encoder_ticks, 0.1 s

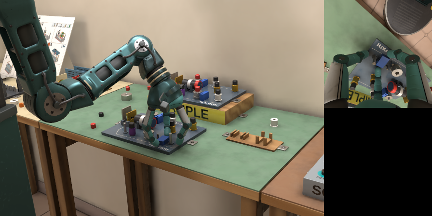R joints 31 3 109 -37 -94 -121, 333 -231 28, 0 0 -100, 15 99 0, 52, tips 0 -34 152, 29 17 153, -30 17 153. Torso joints 695. Base. Camera -588 -613 480, 86 37 -35, 37 -93 -6
2406,2085,3292,1632,980,667,52,0,-34,152,29,17,153,-30,17,153,695,0,0,2048

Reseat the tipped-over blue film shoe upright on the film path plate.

2405,2084,3291,1632,983,669,52,0,-35,152,28,16,153,-28,16,152,695,0,0,2048
